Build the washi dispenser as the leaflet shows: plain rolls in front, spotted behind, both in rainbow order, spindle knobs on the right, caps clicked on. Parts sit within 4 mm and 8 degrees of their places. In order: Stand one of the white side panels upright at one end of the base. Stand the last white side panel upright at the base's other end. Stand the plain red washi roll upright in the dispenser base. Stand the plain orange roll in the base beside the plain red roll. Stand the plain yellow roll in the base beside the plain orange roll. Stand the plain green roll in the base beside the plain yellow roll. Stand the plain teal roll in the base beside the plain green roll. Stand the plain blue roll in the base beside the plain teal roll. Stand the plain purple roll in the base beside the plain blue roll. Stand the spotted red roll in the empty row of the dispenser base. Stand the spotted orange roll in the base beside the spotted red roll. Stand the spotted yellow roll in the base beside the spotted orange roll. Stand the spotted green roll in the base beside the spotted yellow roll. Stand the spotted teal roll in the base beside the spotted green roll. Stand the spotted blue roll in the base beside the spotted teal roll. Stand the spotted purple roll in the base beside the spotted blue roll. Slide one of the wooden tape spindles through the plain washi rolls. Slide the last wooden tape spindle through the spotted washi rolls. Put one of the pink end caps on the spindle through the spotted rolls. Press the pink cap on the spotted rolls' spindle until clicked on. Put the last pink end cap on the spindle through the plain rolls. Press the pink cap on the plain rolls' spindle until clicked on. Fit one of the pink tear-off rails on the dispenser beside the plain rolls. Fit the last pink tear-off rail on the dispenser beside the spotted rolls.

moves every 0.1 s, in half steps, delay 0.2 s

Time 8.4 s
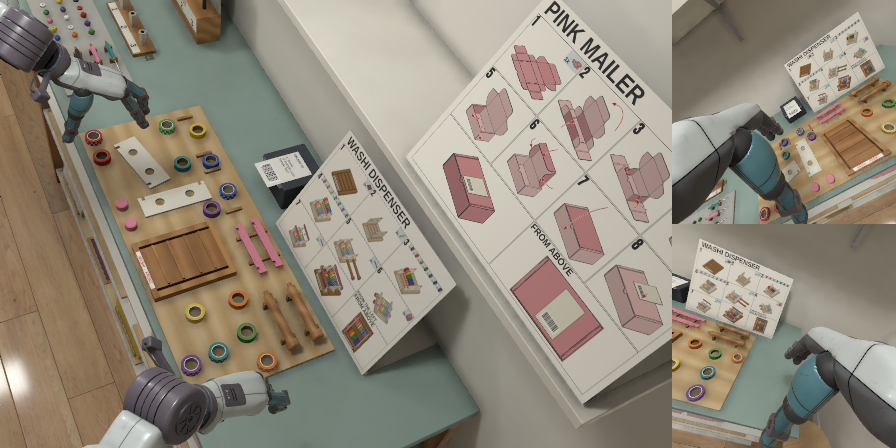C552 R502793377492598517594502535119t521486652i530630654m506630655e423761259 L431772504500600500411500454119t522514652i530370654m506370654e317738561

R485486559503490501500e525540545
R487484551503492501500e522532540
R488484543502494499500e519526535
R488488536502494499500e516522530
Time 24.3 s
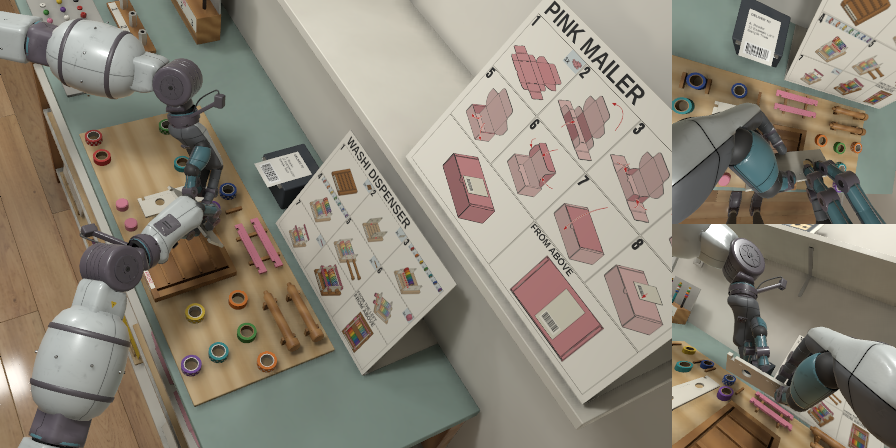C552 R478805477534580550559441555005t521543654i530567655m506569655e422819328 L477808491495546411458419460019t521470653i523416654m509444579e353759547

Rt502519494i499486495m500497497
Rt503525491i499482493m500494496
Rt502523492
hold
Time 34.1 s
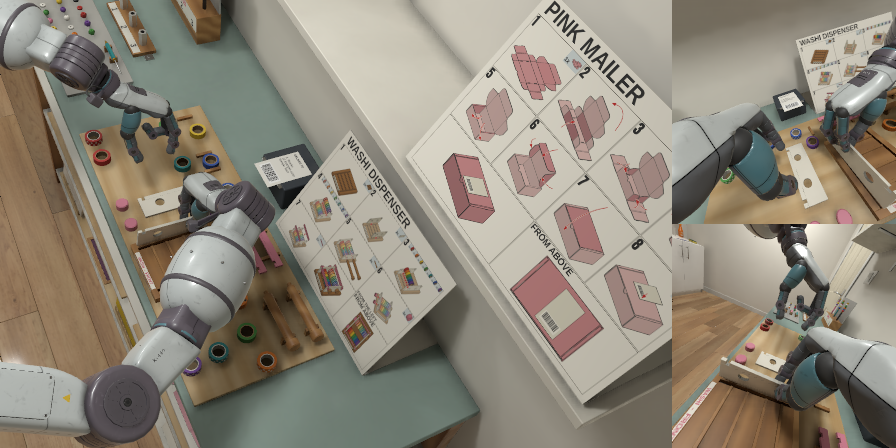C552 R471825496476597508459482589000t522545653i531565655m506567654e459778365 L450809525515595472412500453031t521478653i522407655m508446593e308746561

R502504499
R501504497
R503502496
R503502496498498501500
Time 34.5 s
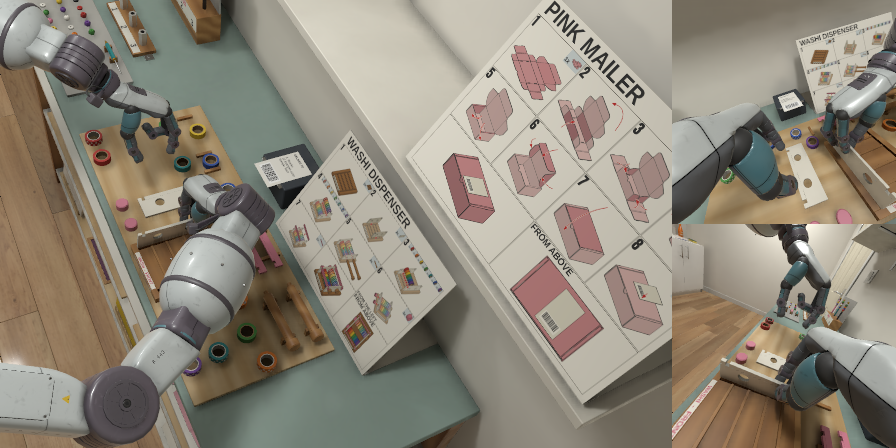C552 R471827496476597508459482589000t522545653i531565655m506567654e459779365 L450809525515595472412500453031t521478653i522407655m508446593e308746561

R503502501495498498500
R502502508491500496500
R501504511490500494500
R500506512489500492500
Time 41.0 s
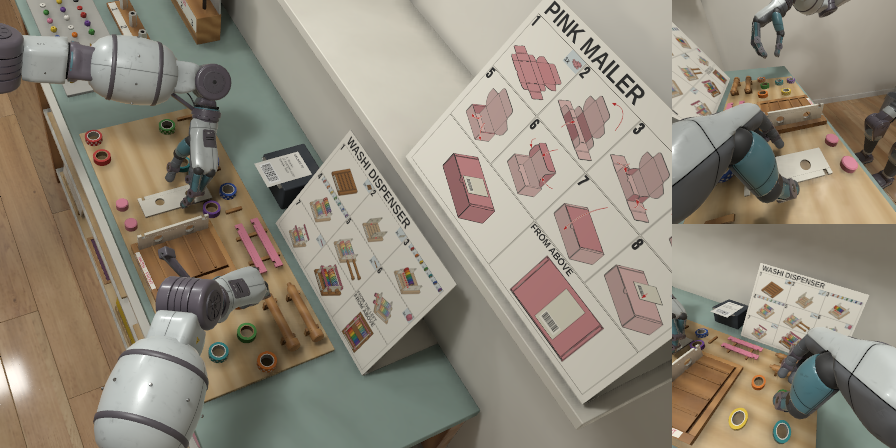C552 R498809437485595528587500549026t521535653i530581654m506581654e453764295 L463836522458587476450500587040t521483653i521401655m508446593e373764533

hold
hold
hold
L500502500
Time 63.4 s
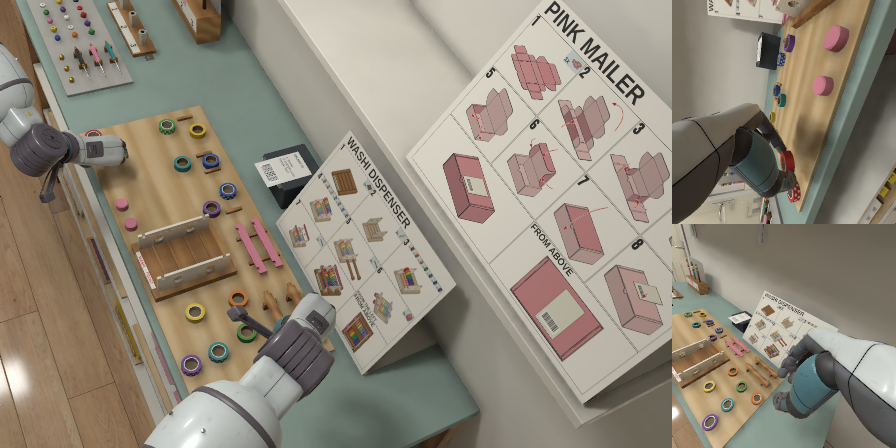C552 R523774400475595520563500578026t521535653i530581655m506581655e450725278 L418832541483574566403500475019t522470653i523414655m509446584e319741561

L567458410443490484500t501491499i501509498m500499498e514490501
L574468402446492484500t501490498i501510497m500499498e535496497
L573476400450492484500t501489498i501512497m500499498e540506494
L572482399454492482500t501487497i501512497m500499499e544516492
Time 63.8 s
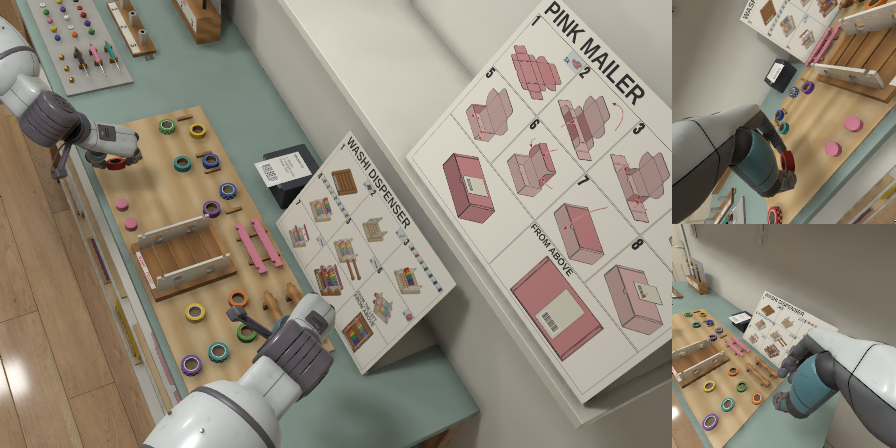C552 R522774400475595520563500578026t521535653i530581655m506581655e450725278 L430822524490595531405500468020t522470653i523415655m509445580e318735561

L571488397453492481500t501485497i502514497e543522490
L571496397453492481500e542532488
L572498399450490480500e535542485
L567506401446490477500e524556485
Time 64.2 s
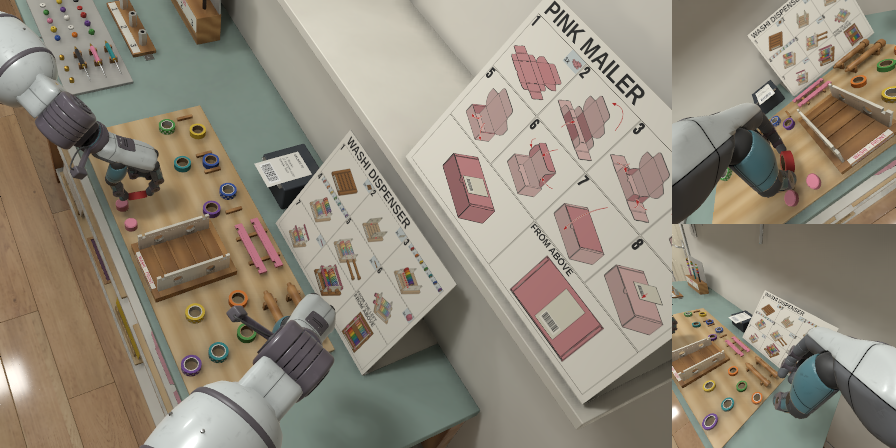C552 R522774400475595520563500578026t521535653i530581655m506581655e450725278 L446819501501600497407500463020t522470653i523415655m509444579e327738560

L562512409443490472500e510566485
L549522427445490471500
L534524449449490474500
L518522471462492480500
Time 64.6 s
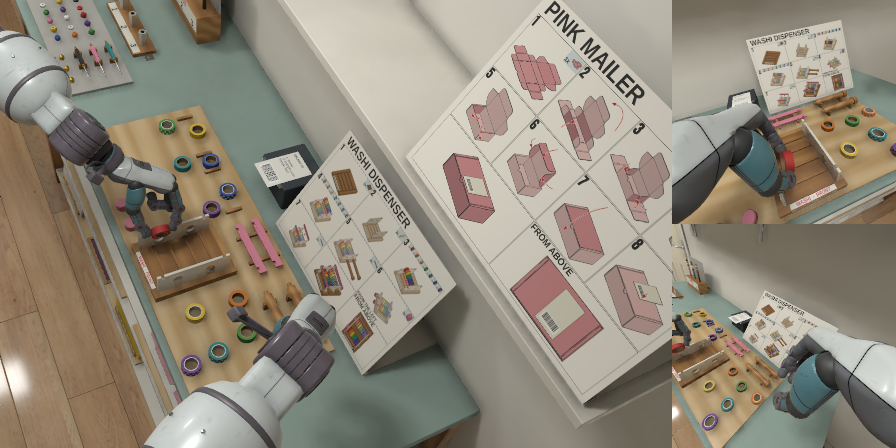C552 R523774400475595520563500578026t521535653i530581655m506581655e450725278 L460819480518591462410500456019t522469653i523415655m509444579e334747557

L507520487477496488500
L503514496t502488498i502512498m500500499
L500508500498498497500t501490498i501510498
Lt501494499i501506499
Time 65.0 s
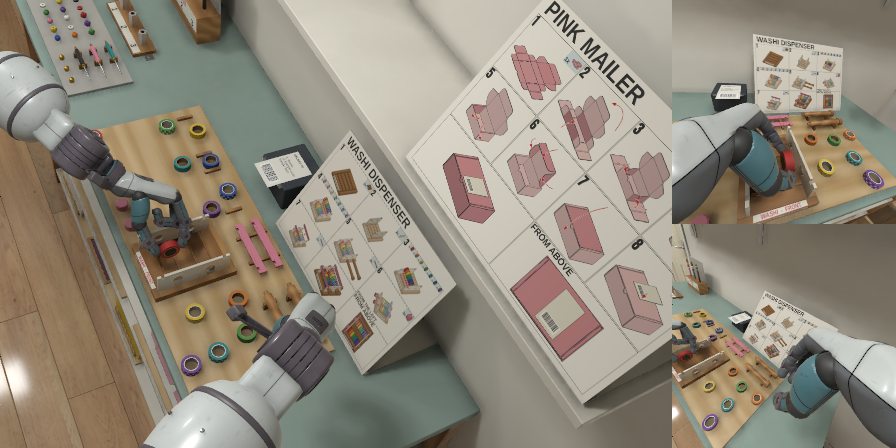C552 R522774400475595520563500578026t521535653i530581655m506581655e450725278 L464822474530577444412499453019t522469653i523415655m509444579e330760554

Lm500500501
Lt501494499
hold
hold
L499522498
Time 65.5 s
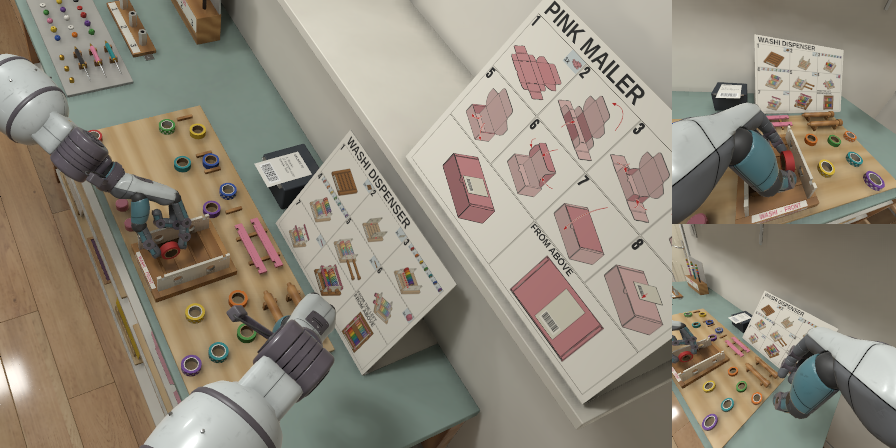C552 R523774400475595520563500578026t521535653i530581655m506581655e450725278 L464822474531577444412500452020t522470653i523414655m509444579e329761554

L501542497e502520492
L501550497498500501500i501508499e503524489
L502540499i500507499e502520492
L499530498e499516494
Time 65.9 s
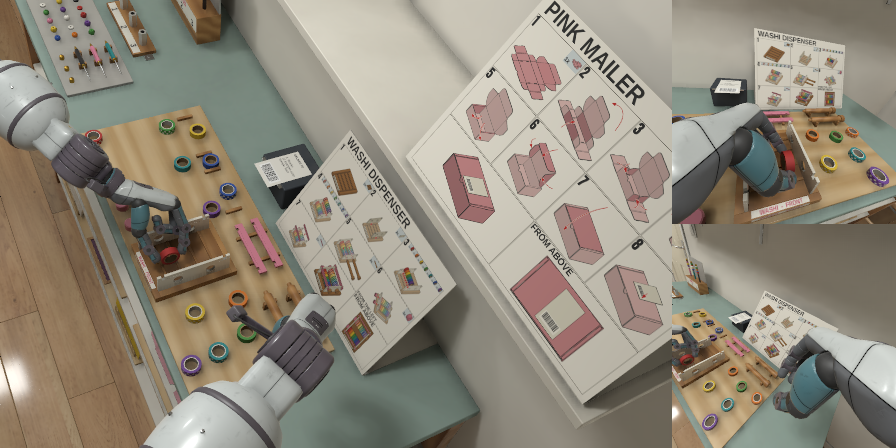C552 R523774400475595520563500578026t521535653i530581655m506581655e450725278 L464828473531577444412500452020t522470653i523414655m509444579e329763553

L499518498e500510496
hold
L498504501
hold
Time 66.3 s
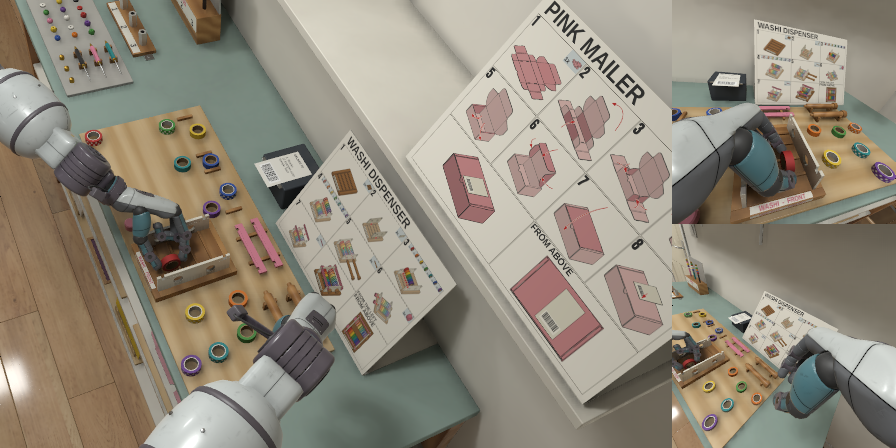C552 R523774400475595520563500578026t521535653i530581655m506581655e450725278 L464833473531576443412500452020t522470653i522414655m509444579e329766552

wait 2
Lt500497499i500503499
L500502500t499500500i500501500
Lt500501500i500499500
hold
Lt500501500i500499500
L500500500t500501500i500499500
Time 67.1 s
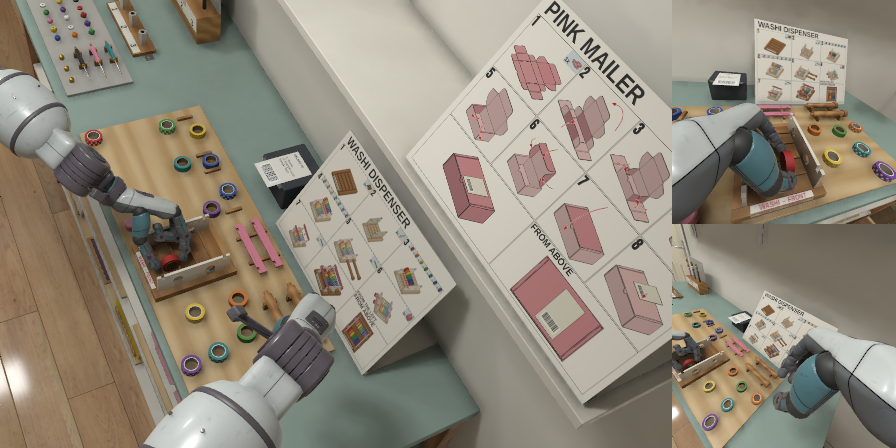C552 R523774400475595520563500578026t521535653i530581655m506581655e450725278 L464834473531576443412500452023t522472653i522413655m509444579e329767552

L500494500t500505500i499495500m500500501
L500482500t500505500m500501506
L500458500503500501500t500503500m500500507
L502436499505502502500m500500507
L509430495515506506500i500500499m500500507e533438514
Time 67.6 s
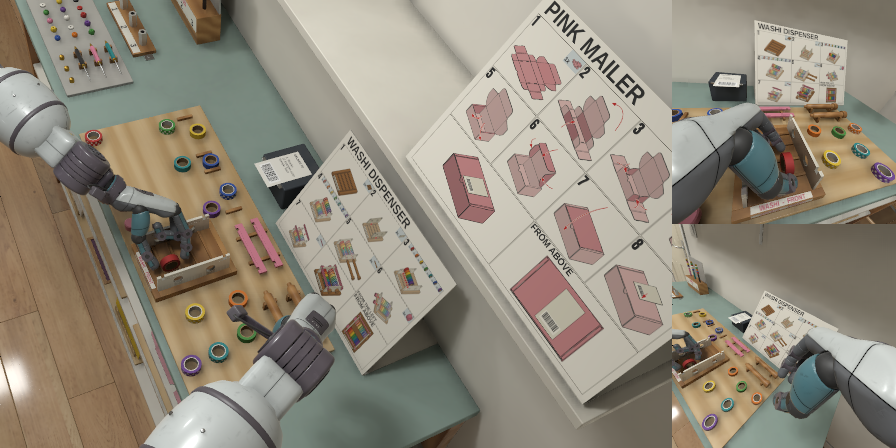C552 R523774400475595520563500578026t521535653i530581655m506581655e450725278 L464831473531576443412500452029t522476653i522408655m509445583e329766552

L516442491526512513500m500501506e559426508
L527458483538518520500e589424496
L538476477549522523500m500500502e613430481
L550486470554524523500e631436464
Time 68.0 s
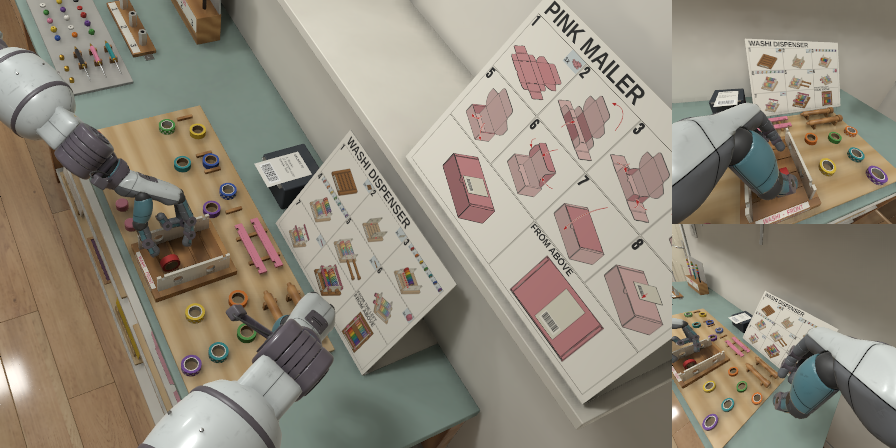C552 R522774400475595520563500578026t521535653i530581655m506581655e450725278 L466819473523585452410501457029t522476653i522408654m509446591e335755554

L559490465556524519500e640440448
L567494460557522516500i500501500e643444432
L570500457558522514500e642452417
L571506454557522512500e635458405
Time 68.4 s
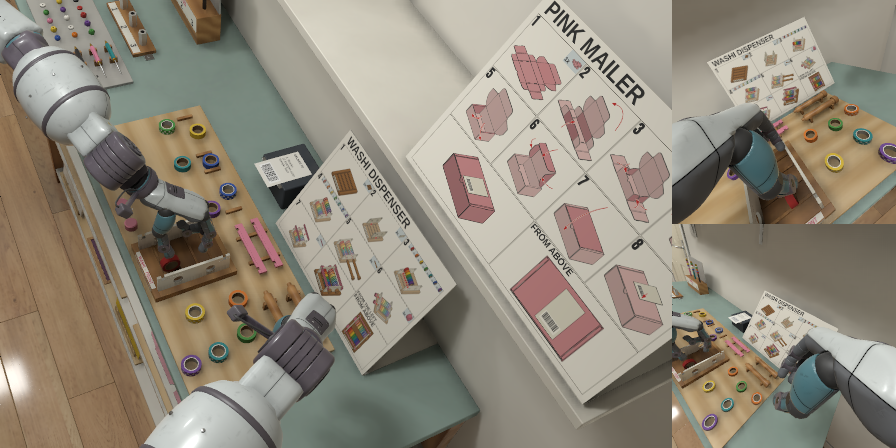C552 R523774400475595520563500578026t521535653i530581655m506581655e450725278 L475817468505599485404501472029t522476653i522408654m509446592e360742548

L571514454558522509500e625466396
L567522456558524506500e615474390
L561528457559524504500e603484388
L552536462558522502500e587494393
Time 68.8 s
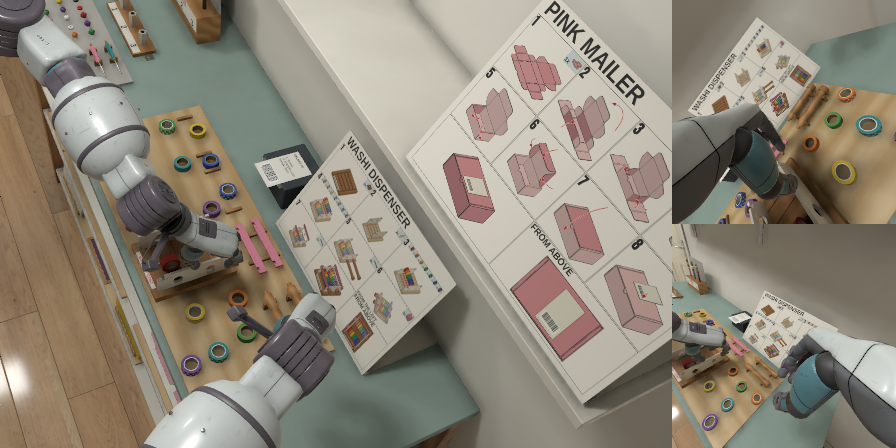C552 R523774400475595520563500578026t521535653i530581655m506581655e450725278 L490819461497597525401500488029t522476653i522408654m509446592e387733530

L543542467557522500500e574504395
L529550475554522498500e558516406
L520550482545520495500e538536429
L510542490531514494500e516548459
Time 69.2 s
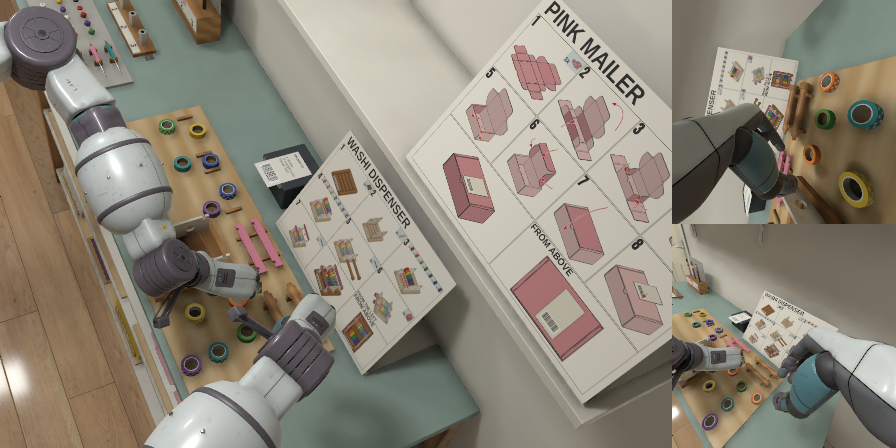C552 R523774400475595520563500578026t521535653i530581655m506581655e450725278 L500825455502578562400499504029t522476653i522408654m509446592e406732507

L502534495517508497500e504546482
L502516499
L499508498502502499500
L499500498
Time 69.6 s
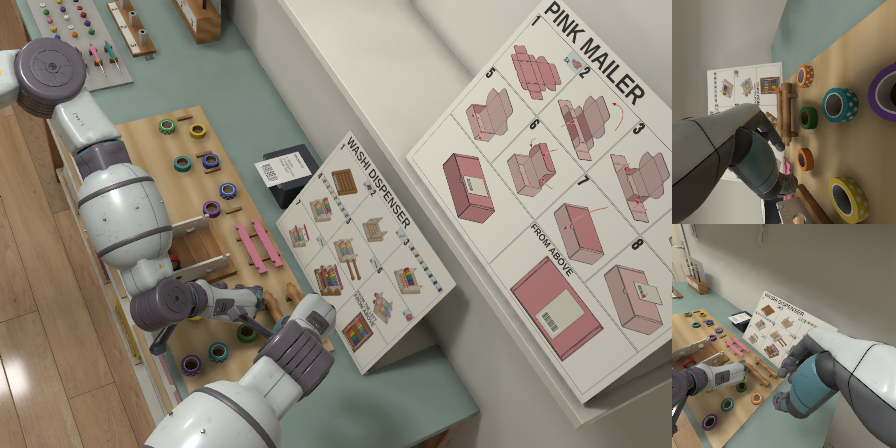C552 R523774400475595520563500578026t521535653i530581655m506581655e450725278 L502832454509565576401500512029t522476653i522408654m509446592e411739497

hold
hold
hold
L500510500
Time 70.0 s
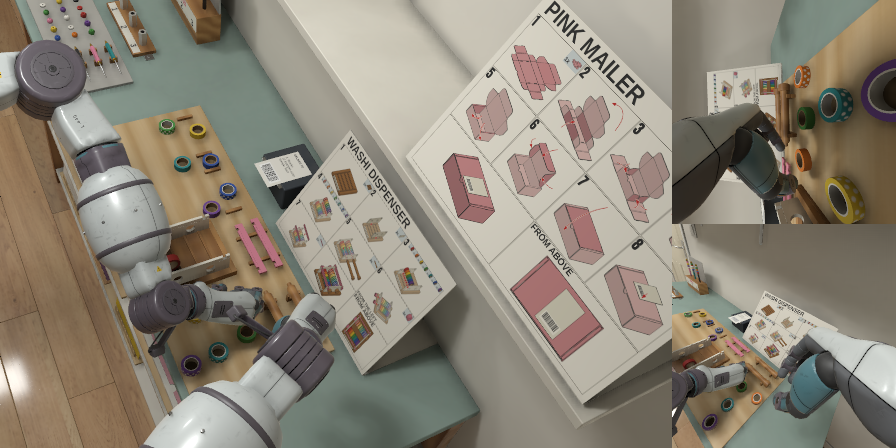C552 R523774400475595520563500578026t521535653i530581655m506581655e450725278 L502833454510564576401500513029t522476653i522408654m509446592e411740497

L501520497
L501530497e494538497
L501534497499498498500e488554502
L500532500e489544501
L500522500500500500500e495524498
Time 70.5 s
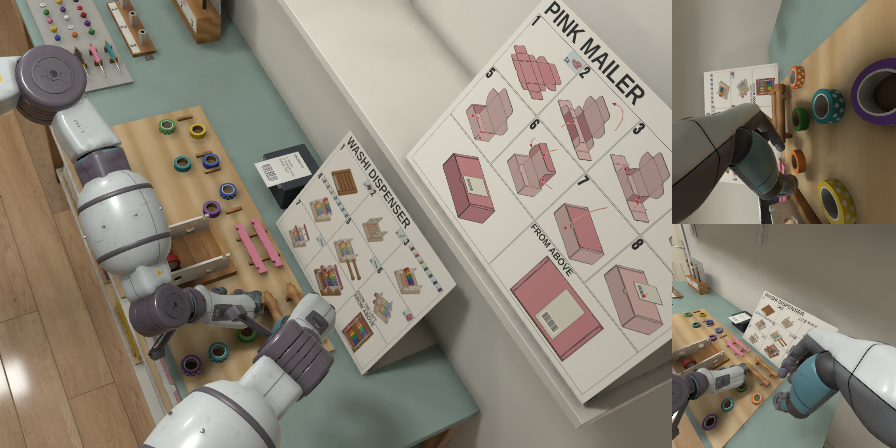C552 R523774400475595520563500578026t521535653i530581655m506581655e450725278 L502836453510564576401500513029t522476653i522408654m509446592e410744496

L501506502e497504499
hold
L499502498
hold
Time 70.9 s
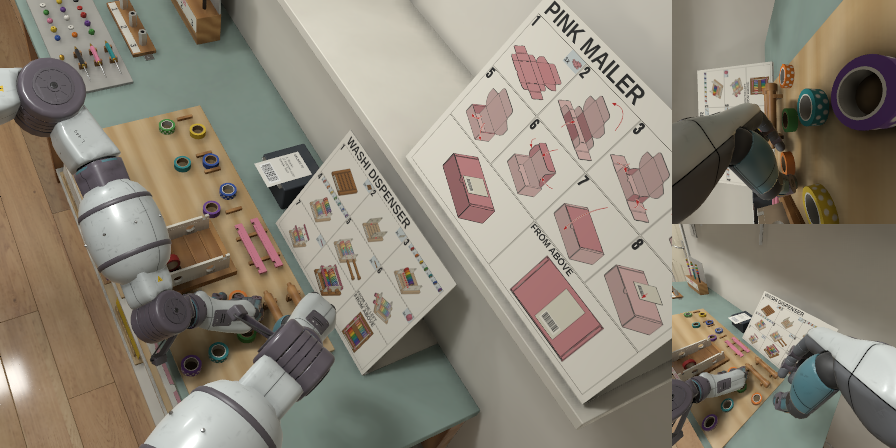C552 R523774400475595520563500578026t521535653i530581655m506581655e450725278 L502841454509565576401500512029t522476653i522408654m509446592e409750496

hold
L500500500
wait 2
Lt500496500i500503500
Lt500495500i500504500
Lt500495500
Lt500495500i500504500
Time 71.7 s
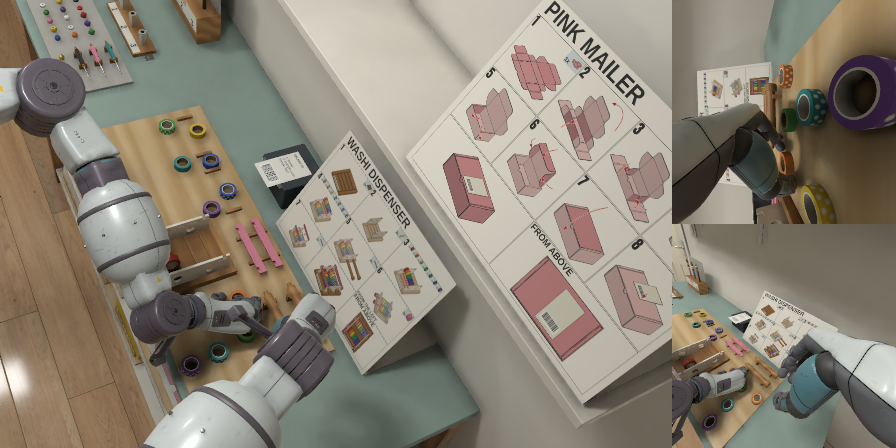C552 R523774400475595520563500578026t521535653i530581655m506581655e450725278 L502841453509564576401500512028t521475653i522409654m509446592e409750496

Lt500496500i500504500
Lt500495500
Lt500498499
Lt501493498i501507498m500500498
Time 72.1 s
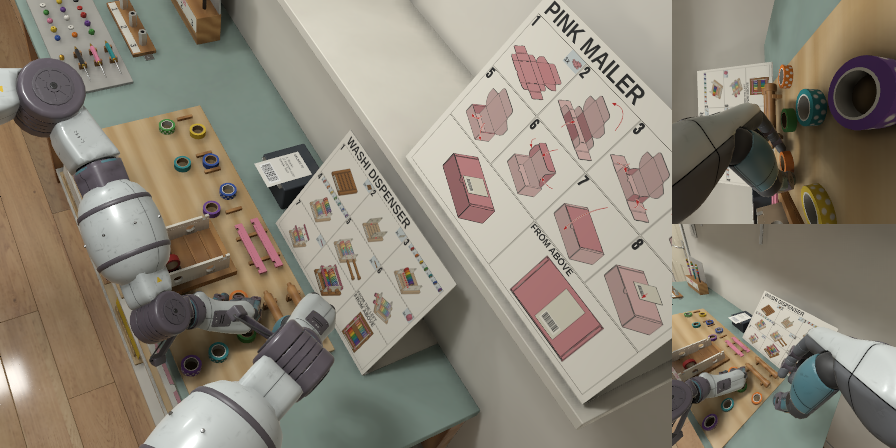C552 R523774400475595520563500578026t521535653i530581655m506581655e450725278 L502841453510564576401500512020t521470654i522413655m509446592e409750496

Lt501491498i501510498m500501496
Lt501495499i501505499
L500496500t501495499i501505499m500500496
L500490500m500500496
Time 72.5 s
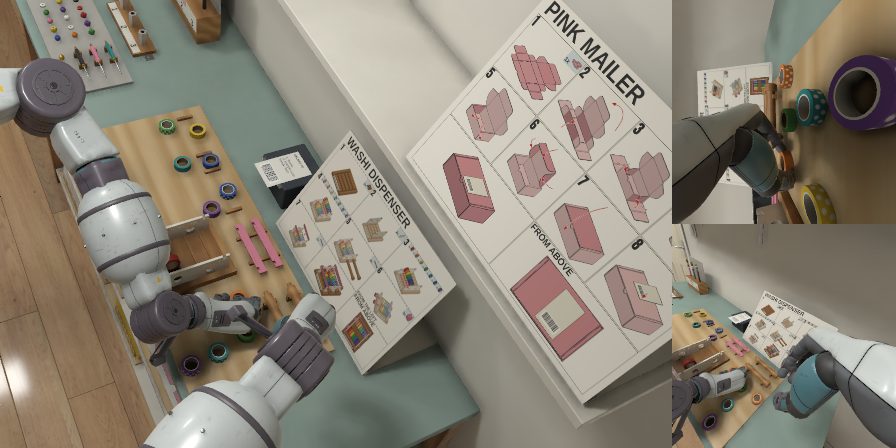C552 R523774400475595520563500578026t521535653i530581655m506581655e450725278 L502841453510564576401500512018t521469653i522414654m509446590e409750496

L497472502498500501500m500500496
L490446506m500500496
L479428512489496501500e486456544
L467426518476488502500t500494499i500506499m500500497e471456564
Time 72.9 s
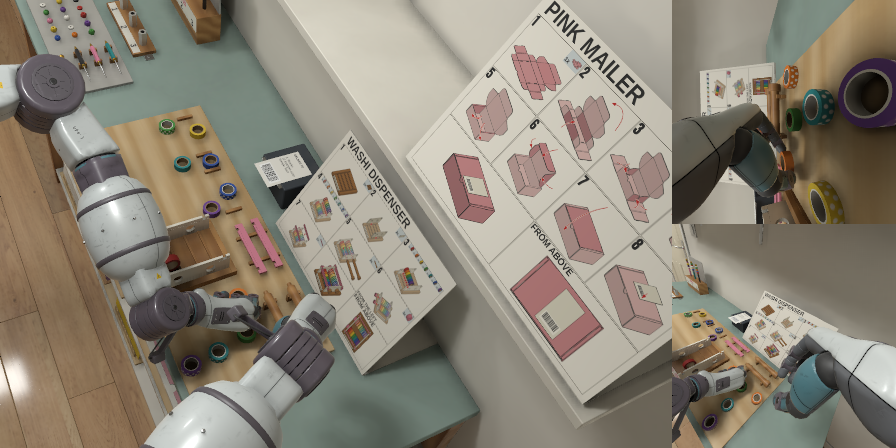C552 R523774400475595520563500578026t521535653i530581655m506581655e450725278 L502837453509565575401500512019t521469653i523414654m509446585e409749497

R498500501 L456434524460482502500t501492499i501507499m500499497e454470582
L450450530448478501500t501491498i501509498m500499497e436490595
L448464534441476501500t501489498i502510498e420508599
L444474535438474500500t501488498i502512498m500499498e408520599
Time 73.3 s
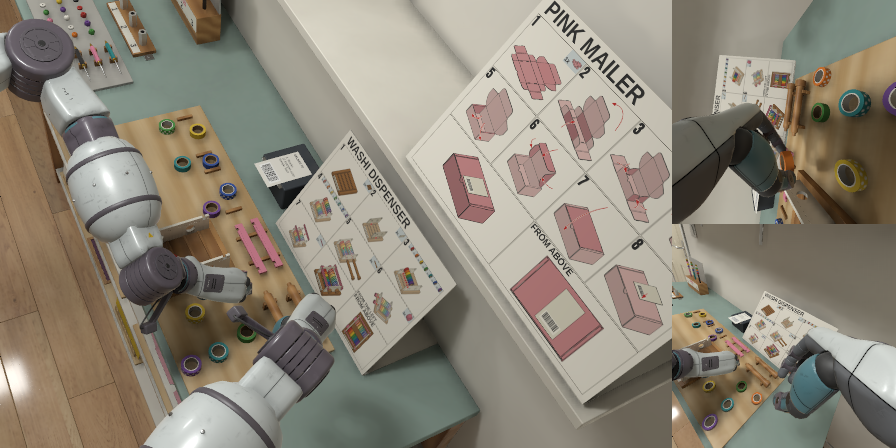C552 R523774400475595520563500578026t521535653i530581655m506581655e450725278 L494823456504579561400501504019t521469653i523414654m509445581e403741510

L442482536436474496500t501487497i502513497e397528596
L440490536437474494500e387538592
L441492535437474489500t501486497i501514497e380542585
L443500534436474487500e372548575
